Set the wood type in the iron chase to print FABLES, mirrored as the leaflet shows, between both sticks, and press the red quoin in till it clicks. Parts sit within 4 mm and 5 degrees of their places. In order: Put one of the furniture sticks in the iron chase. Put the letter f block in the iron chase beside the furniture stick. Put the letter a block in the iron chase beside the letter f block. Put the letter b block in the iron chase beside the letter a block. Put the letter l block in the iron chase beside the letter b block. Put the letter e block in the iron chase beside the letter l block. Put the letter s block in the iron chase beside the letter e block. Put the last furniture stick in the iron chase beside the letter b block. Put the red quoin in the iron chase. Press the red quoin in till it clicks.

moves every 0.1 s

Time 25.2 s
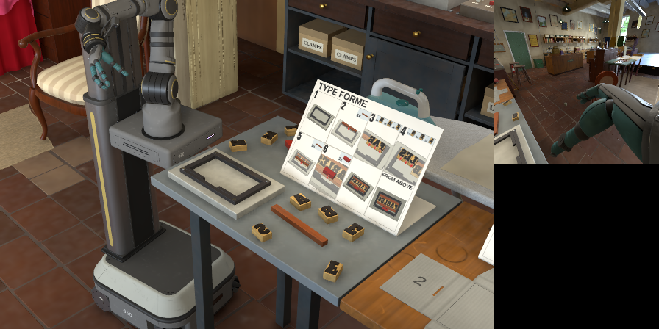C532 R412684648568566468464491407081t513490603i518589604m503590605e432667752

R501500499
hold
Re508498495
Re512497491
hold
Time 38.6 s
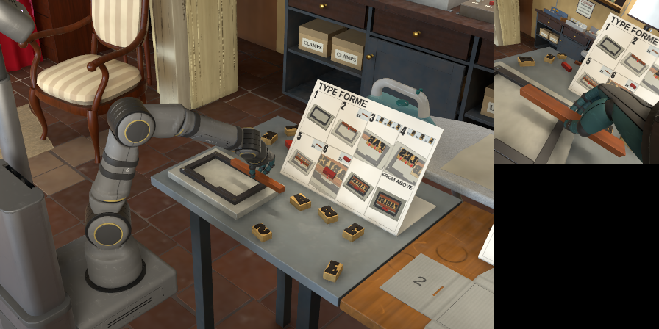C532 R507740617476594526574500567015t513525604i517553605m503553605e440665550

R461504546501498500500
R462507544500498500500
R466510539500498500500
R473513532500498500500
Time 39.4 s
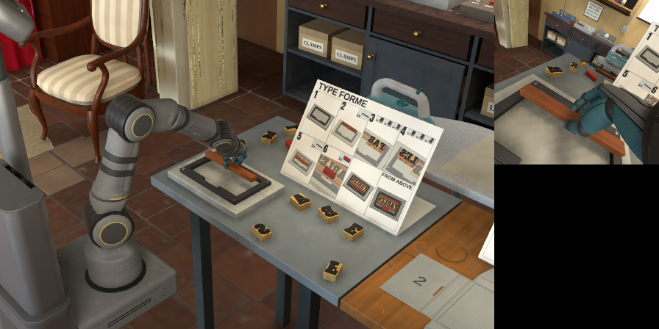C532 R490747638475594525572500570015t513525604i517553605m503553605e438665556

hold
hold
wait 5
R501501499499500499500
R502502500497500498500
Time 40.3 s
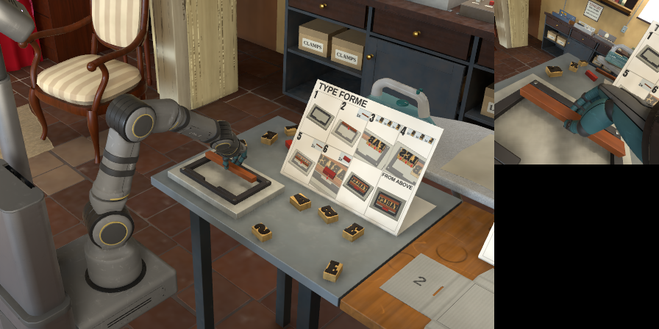C532 R490748638476594525572500570015t513525604i517553605m503553605e439665556

R501503500497500497500
R501504501497500497500t500513496
R500505500
R500507500
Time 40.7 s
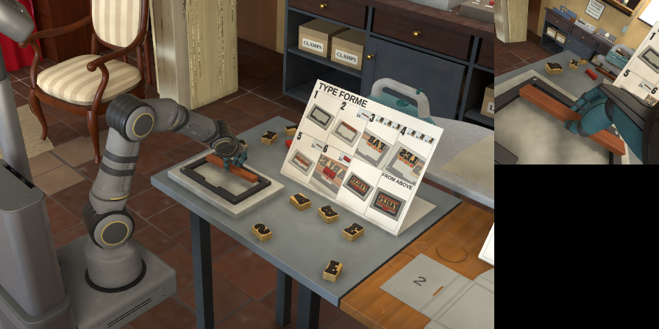C532 R490749638479595522572500570015t512525604i517552605m503553605e439666557

R499505501
R499503502
R499501502
hold
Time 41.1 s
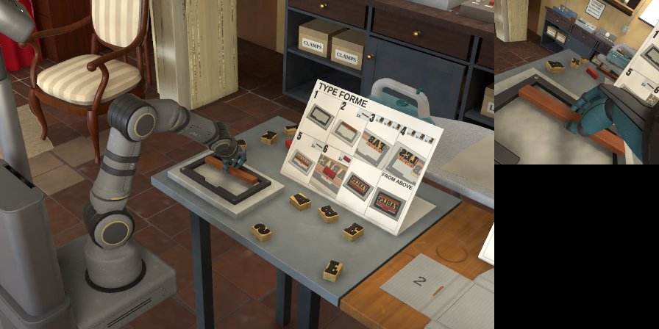C532 R490751638479595521572500570015t512525604i517552605m503553605e439666557

R500502500501500501500
R501504499502500502500
R501507499502500503500
R501507499503500503500
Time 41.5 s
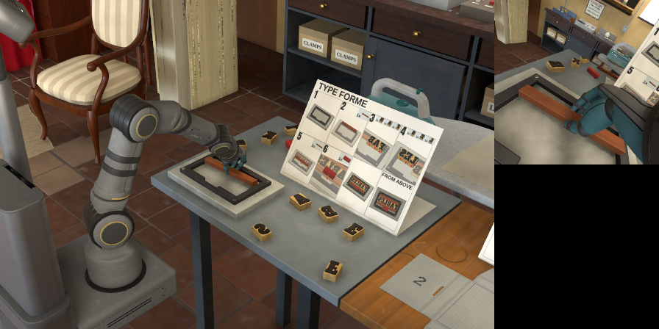C532 R490752638477595523572500570015t512525604i517552605m503553605e441666557

R501505499t502512496i500491497m500496498
hold
hold
hold
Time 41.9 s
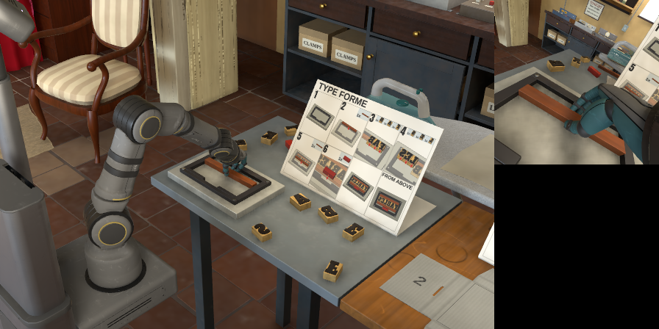C532 R490753638476594525572500570015t512525604i517552605m503553605e442667557

R501499500499500499500t501507499i500496499m500498500
R501499500498500498500t499500500i499500500m500500501
R501498500497500498500t500499500i500501500m500501500
R500498500498500497500t500499500i500502500m500502500
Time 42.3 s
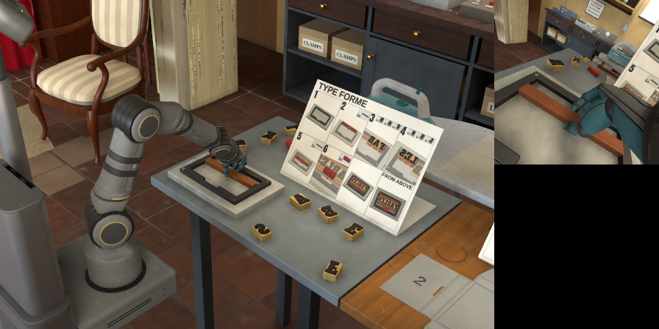C532 R490753638477595523572501570019t512523604i517554605m503554605e441667557

R499498500500500494500t500499500i500502500m500503500
R499498499504500491500t500498500i500503500m500503500
R498499499505500489500
R499503498505501489500i500503500m500502500
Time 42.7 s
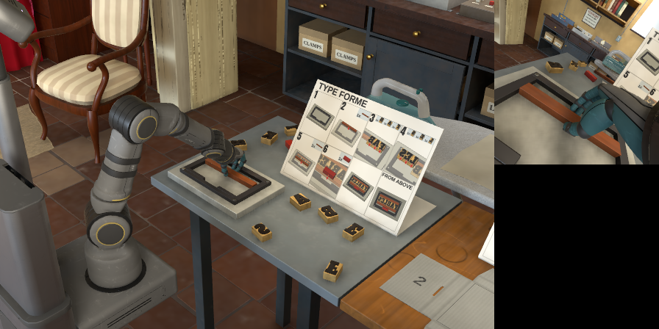C532 R490753638488596526571489569023t512521604i517557605m503557605e441666555

R498502498504501489500t501499500
R499498497506501487500e538513459
R499495498507501485500
R501494501508500486500e536520468
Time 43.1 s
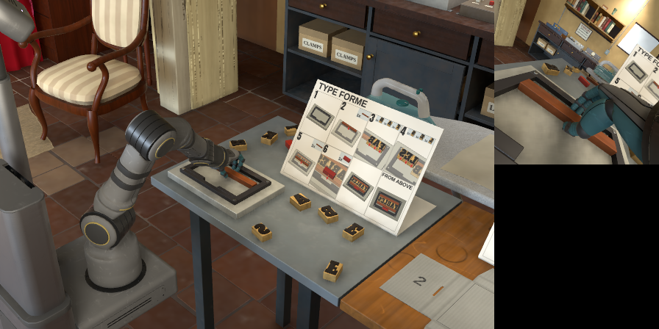C532 R490753637505594533569473567025t513521604i517558605m503558605e451669543

R503495505507500489500
R506498508504500493500
R509500510
R510500510
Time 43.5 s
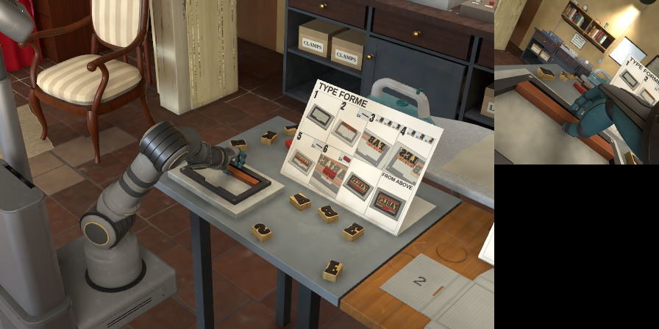C532 R492752640513592537567464566025t513520604i517558605m503558605e459674540

R510500509
R507500506
hold
hold
hold
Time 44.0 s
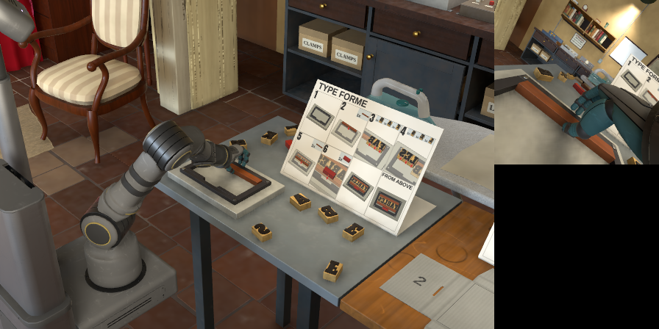C532 R494752642512592537567465566026t513520604i517558605m503558605e460675542

R499496499t500495500i501505500m500505500
R498492497t500488500i501511500m500511500
R498489497t500483500i500515500m500515500
R500488497501501500500t500486500i500514500m500514500
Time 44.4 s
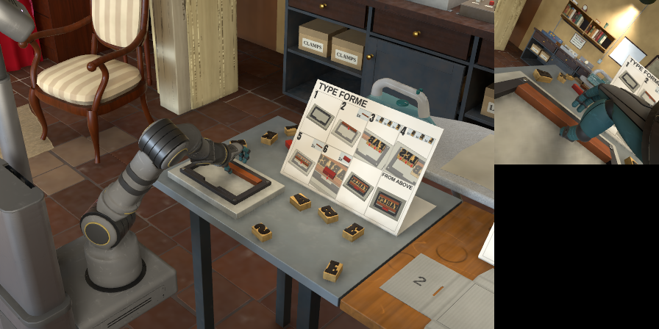C532 R494749641513592537567464565046t513510605i518568606m503568605e457673541

R505486496501505501500
R512483492501511502500
R521483487502518503500e475486506
R528485481502524504500e477489508
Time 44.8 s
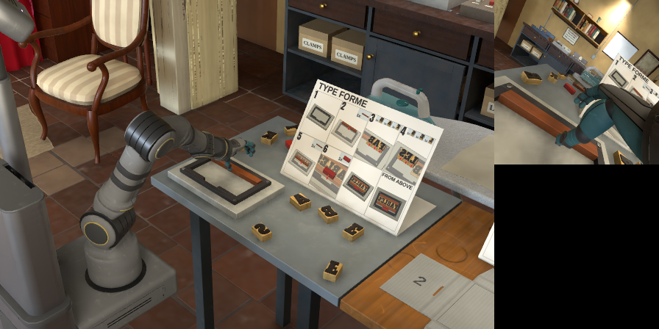C532 R497744639515592537575465557063t512501605i518577606m503577605e450668542

R534489476503529505500
R538492473503532505500
R539495470503533504500
R540497467503534504500
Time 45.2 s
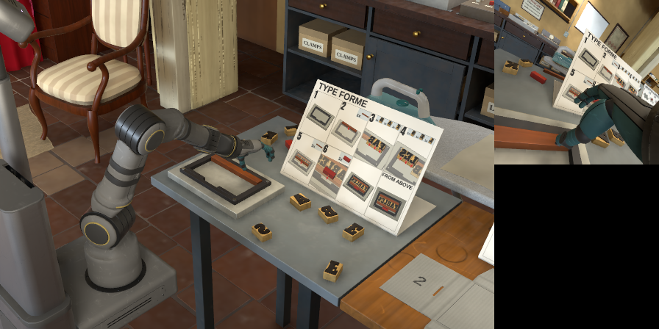C532 R511741629523591534592469523063t512501605i518577606m503577605e446667545

R539498465503534504500
R538499463504534504500e517508500
R536500461504534503500e519509499
R535500458504534503500
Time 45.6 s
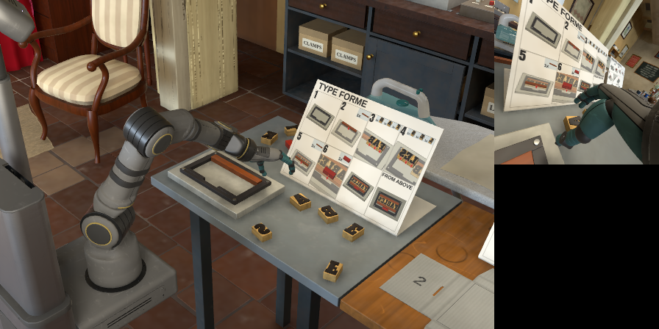C532 R525740616531591527594474481063t512501605i518577606m503577605e451669545

R533500456503534503500
R531500455503534502500
R528500454504534502500
R526500453504534501500
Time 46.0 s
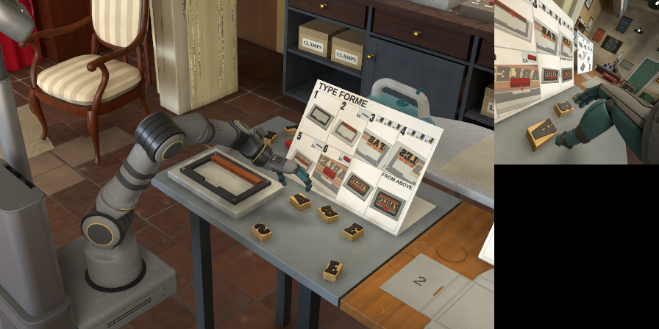C532 R536740599537591516578479442063t512501605i518577606m503577605e456672545

R523500451505534501500
R521500451504534500500
R518500450505534500500e516512496
R515500450505534500500
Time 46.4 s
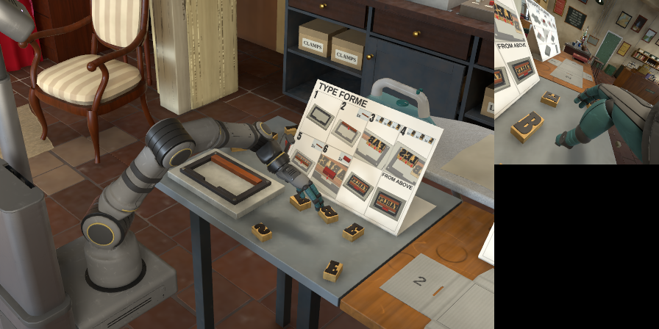C532 R544740581541591505547484413063t512501605i518577606m503577605e461676545

R512501450505534500500
R510501451505534499500
R508503452505534499500
R506505453505534499500
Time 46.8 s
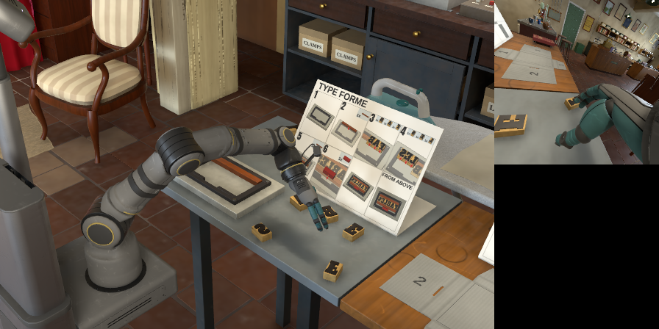C532 R548741562541591494505491401063t512501605i518577606m503577605e467680543

R504507455505533499500
R503509458505531498500
R502511464504527498500
R501512472503521498500
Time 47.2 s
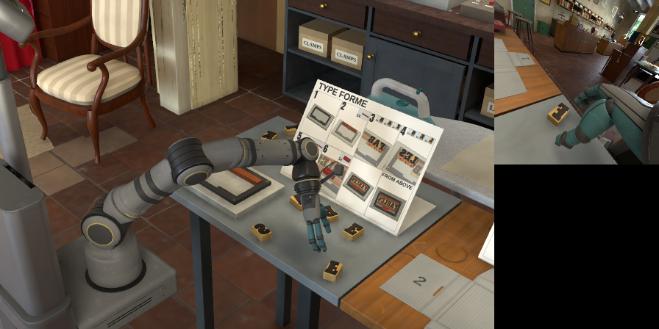C532 R549744546538591484466498406063t512501605i518577606m503577605e472686541

R500511482502514499500
R500508491502508499500
R500505496
hold
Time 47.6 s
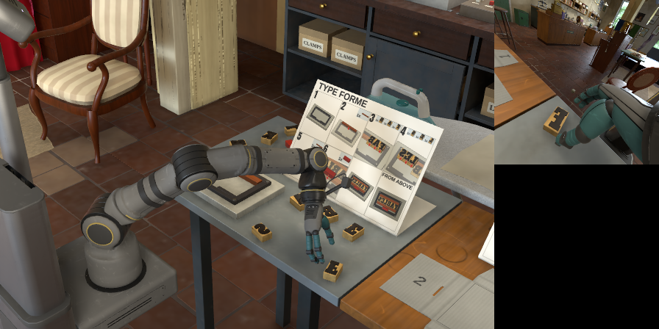C532 R549747541537591481454501411063t512501605i518577606m503577605e474688540

hold
hold
R503503498
R506507495499500501500
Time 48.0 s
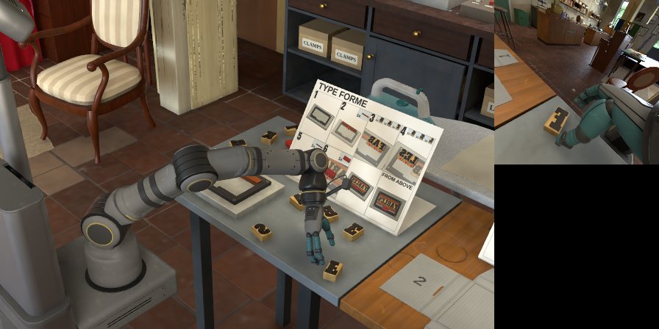C532 R550748541537591481454501411063t512501605i518577606m503577605e474688540

R509514492
R511519491
R511521492500499500500
R510519494
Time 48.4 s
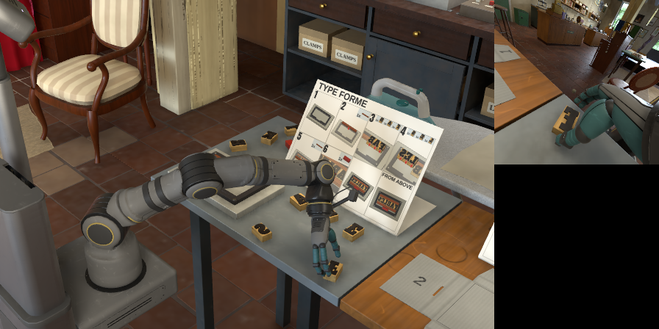C532 R553755537536591481454499411063t512501605i518577606m503577605e477693540

R506514497
R503509499
R501504499
hold
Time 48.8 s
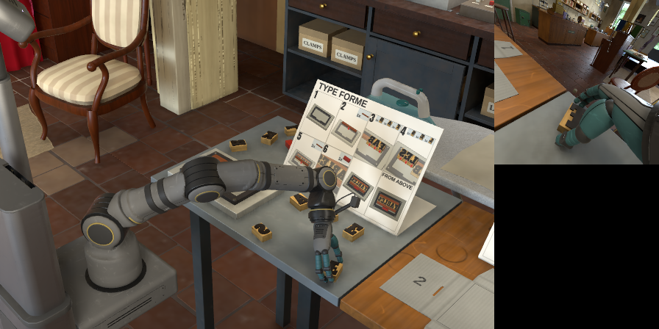C532 R555758537536591481455500411063t512501605i518577606m503577605e478696540

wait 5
R500499501
hold
hold
hold
Rt500503500i500498500m500497500
Rt500505500i500496500m500495500
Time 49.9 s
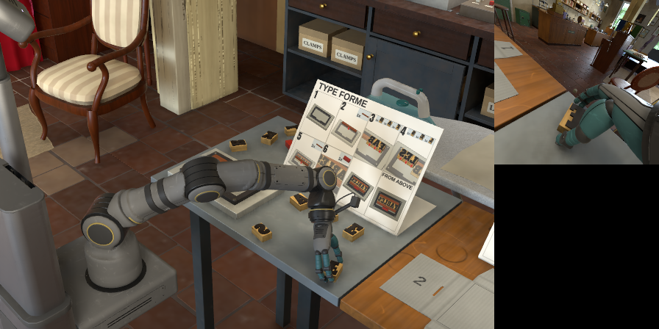C532 R555758537536591481455500411061t513502605i518576606m503575605e478696540

Rt500505500i500496500
Rt500505500i500496500m500495500
Rt500505500i500496500m500495500
Rt500504500i500496500m500495500
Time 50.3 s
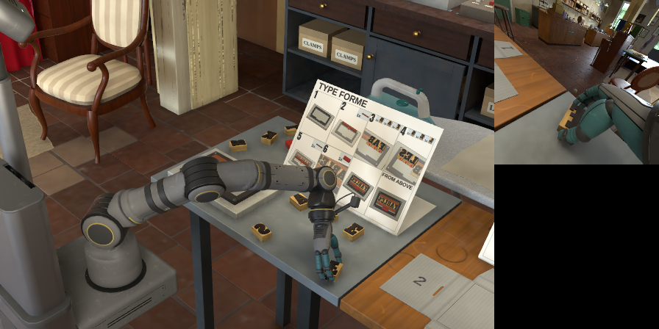C532 R555758537536591481455500411049t513508605i518571606m503569605e478696540

Rt500504500i500496500m500495500
Rt500499500i500495500m501500500
Ri500495500
Rt500504500i500499500m500498500
Rt501511499i500497499m500496499
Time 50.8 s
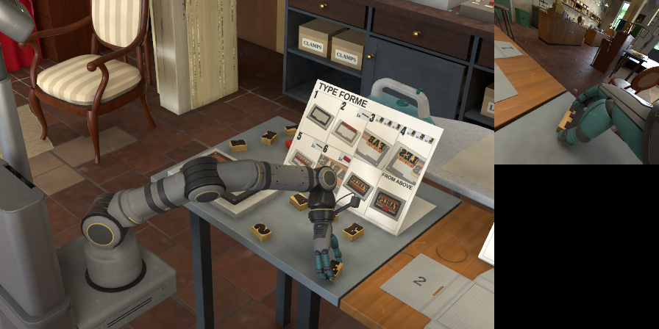C532 R555758537536591481455500411048t513507605i518567606m504568606e478696540

Rt501516499i500494499m500494499
Ri500492499
R500495500t500515498i500491499m500493499
R499489501500499500500
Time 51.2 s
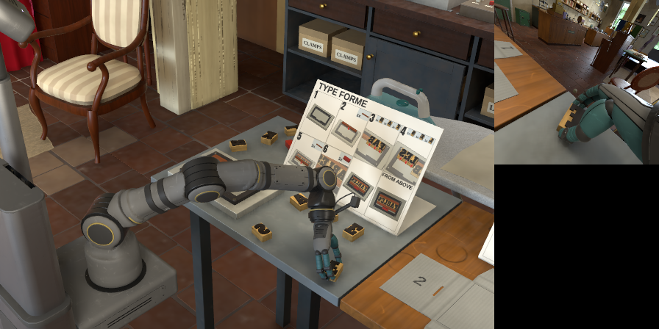C532 R555758537536591481455500411045t513510605i518568605m504568605e478695540

R499480505499495502500
R499474511498490504500
R500471520497483507500
R500472526496477510500
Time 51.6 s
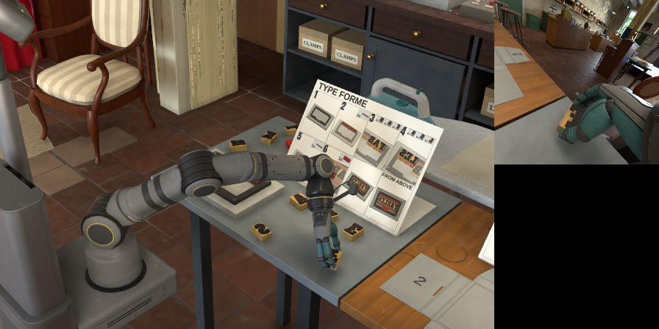C532 R554749540535592483465496406045t513510604i518567605m504568606e476691541

R499475532496471512500
R497478536496468512500e490486502
R496484538497466512500
R495489539498466511500
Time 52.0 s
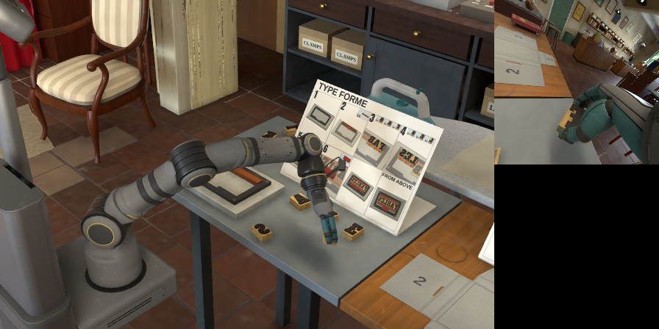C532 R553741553525596490504489401045t513510604i518567605m504567606e472686543

R493493540499466511500
R490496541500466510500
R487499541501465510500
R485500541502465509500
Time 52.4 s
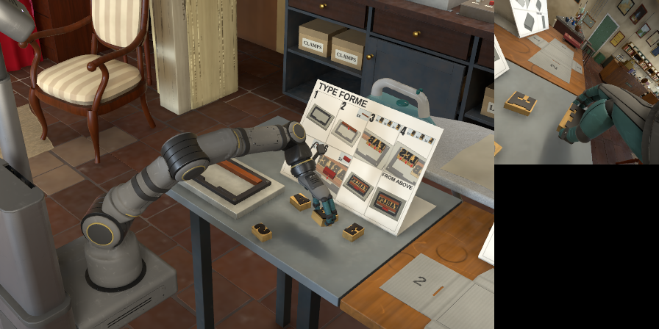C532 R550740568515599498547491412045t513510604i518567605m504567606e468682542

R482499541503465508500
R479499542503465507500
R476499541504464506500
R474500540505464506500
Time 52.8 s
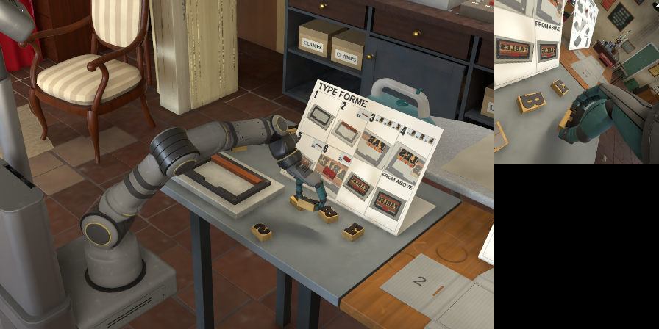C532 R542740584505600505581499442045t513510604i518567605m504567606e463677540

R470500538507465506500e488493483
R468500537508465505500
R466499536509465504500
R464499534509465504500
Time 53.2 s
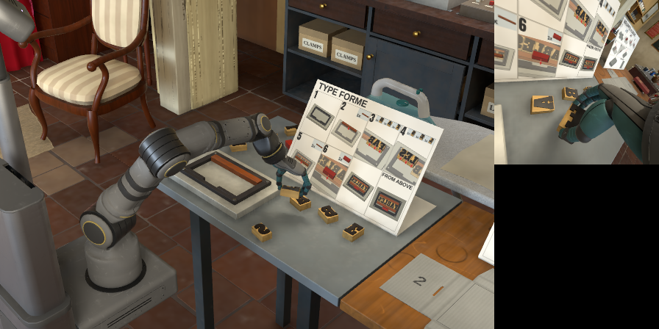C532 R530740598494599514598508483045t513510604i518567605m504567606e458675533

R462500532510466503500
R460501530511466503500
R459502528513466502500
R459502526514466502500
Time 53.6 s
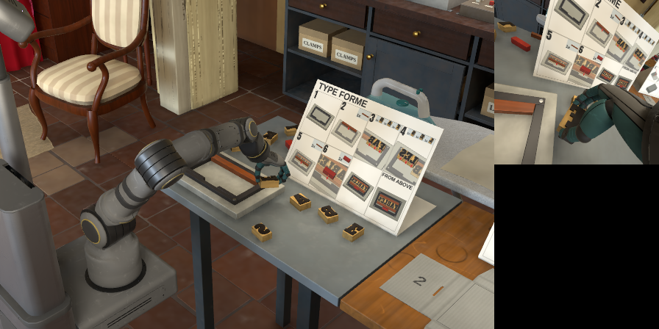C532 R515740610484596521596510527045t513510604i518567605m504567606e458677524

R460502523514468501500
R463504520513470501500
R470507516511475500500
R478510512509481500500
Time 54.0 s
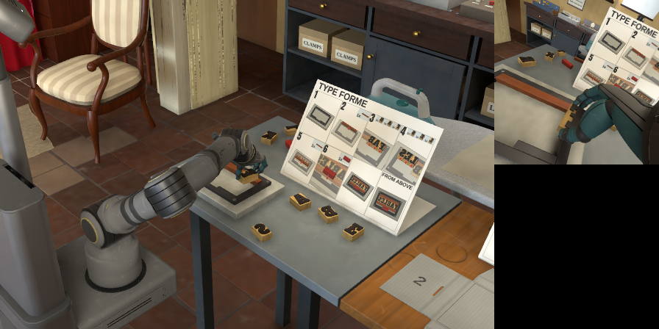C532 R501742617474593528578503562045t513510604i518567605m504567606e464688514

R487511507506489500500
R493511503503495501500
R498507501
Rt502515498i499491499
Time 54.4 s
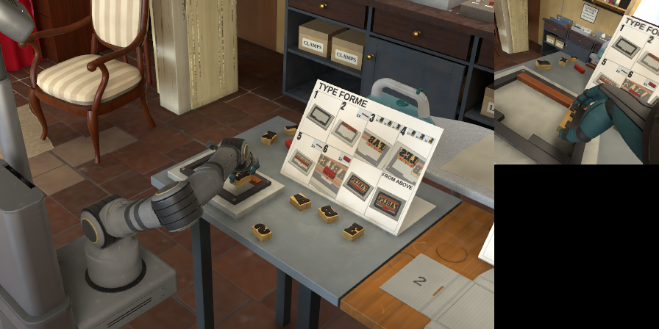C532 R497745619471591530571499570045t513510604i518567605m504567606e467693512

hold
hold
hold
R502505498499498500500
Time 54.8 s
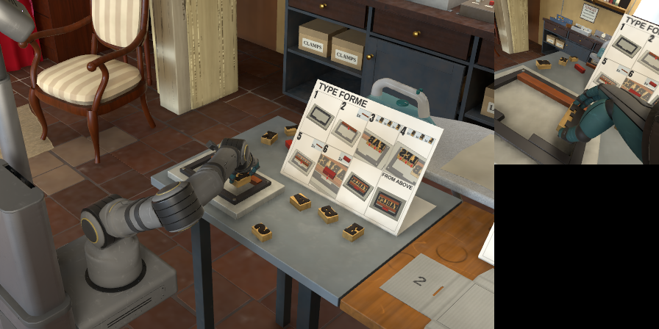C532 R497746619471591530571500570045t514510604i517567605m503567606e467693512

R502510497498496500500
R502515497
R502516499t499515498
R502513499
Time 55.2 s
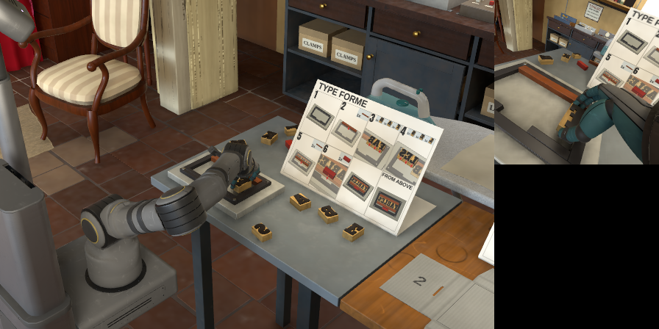C532 R498750618470591527569501572045t514510604i517567605m503567606e469696512

R502509499
hold
R501502499
hold
hold
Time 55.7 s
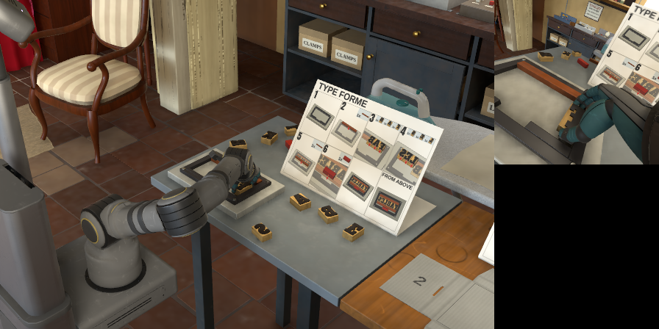C532 R498752618470591527569501572045t513510604i517567605m503567606e469697512

R500500500499500499500t500507500i500495500m500497500
R500500500498500498500t499500500i499500500m500499500
R500499500497500497500t500499500i500501500m500501500
R500499500498500497500t500499500i500502500m500502500
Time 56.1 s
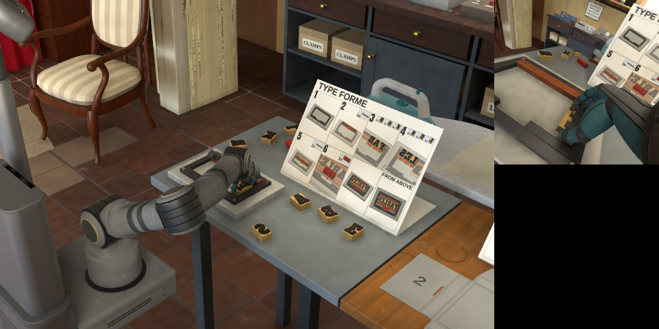C532 R498752618472593526569501572048t513508605i517568605m503568606e469695512

R500498500501501494500t500498500i500502500m500503500
R500497499504502491500t500498500i500503500m500503500e485482499
R500495497507502487500t500496500i500504500m500505500
R500495497508503485500t500498500
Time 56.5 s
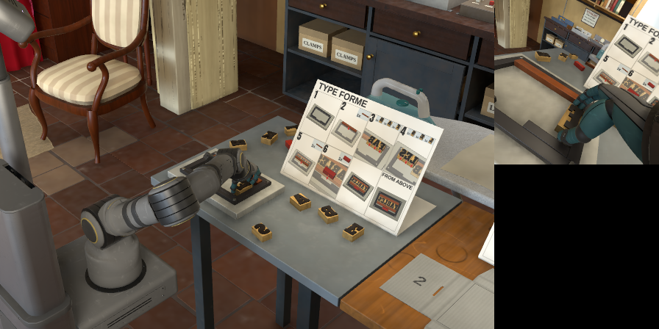C532 R499751617483594529570491571054t513506605i517572605m503572606e464689512

R501496498508502487500e472465511
R501498501506501490500e485481507
R505499505504500494500e500498503
R509499509e507502506
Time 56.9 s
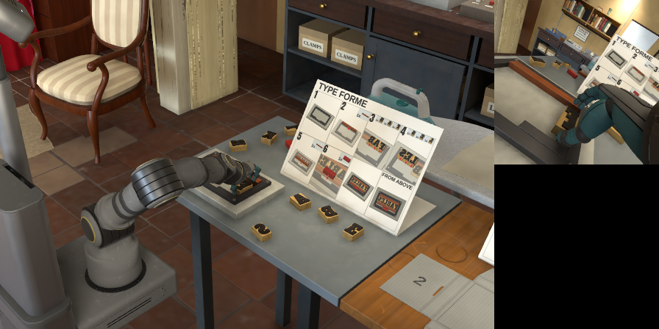C532 R500750618496593537569475568057t513505605i517573605m503574606e457681515

R511499511e508501509
R510499509e507500509
R506499505e504500505
R503500502e502500502
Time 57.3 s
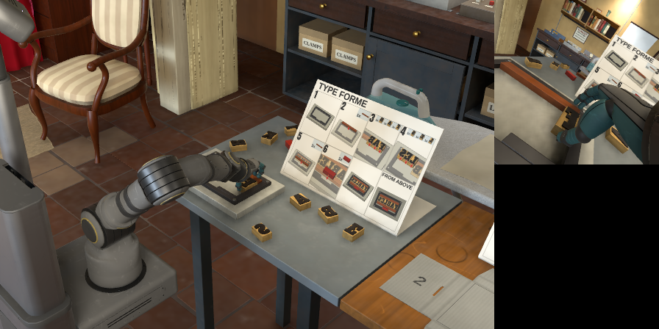C532 R503750621497593538569474568057t513504605i517573605m503574606e460681518

R501500501e501501500
Re500501500
hold
hold
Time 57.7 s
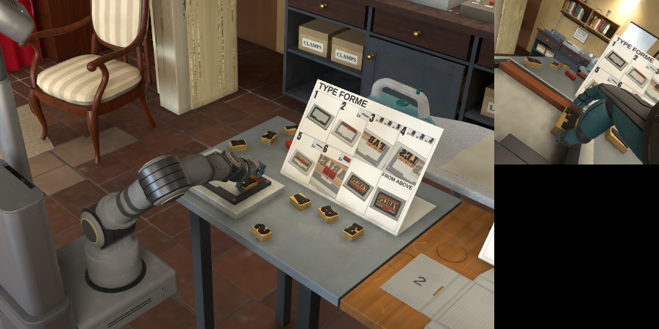C532 R503750621497593538569474568057t513504605i517573605m503574606e460681519

R499496499t499498500i500503500m500503500
R498493497t499497500i500504500
R498490497e488488503
R502488498500501500500t500499500e491492501
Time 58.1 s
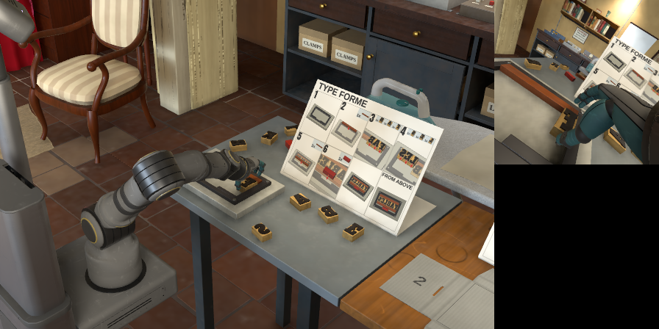C532 R502748620497593538569474568063t512502605i517577605m503577606e457679519

R509485497498502498500e497499496
R518484494497504495500e499502495
R531485490494506491500e497497502
R543488486493508487500
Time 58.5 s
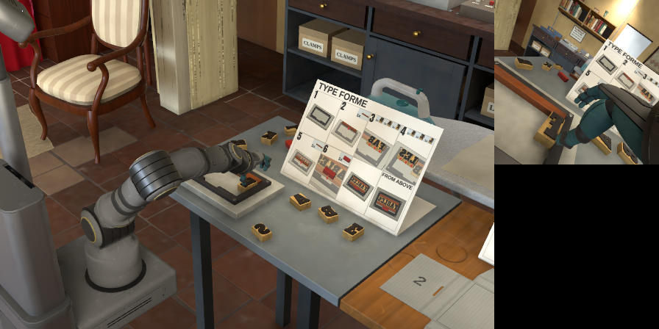C532 R508743618504594535570473566063t512501605i517577605m503577606e456678518

R552491484492509483500e498491517
R556494483493510481500e510504507
R558496484494510478500e525521494
R559497485496508475500e533536485
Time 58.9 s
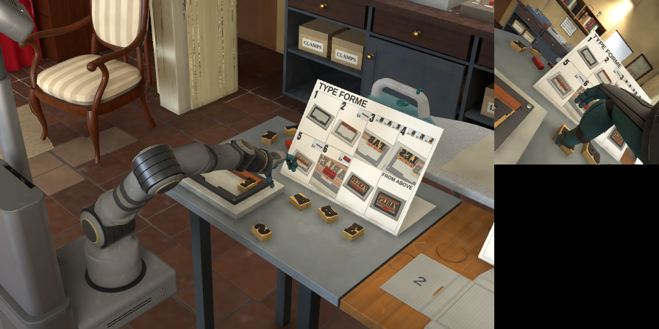C532 R528741612528593524570463561063t512501605i517577605m503577606e458678521

R558494489497505471500e536545483
R555490493499502469500
R547482500501497468500
R539476506502492468500
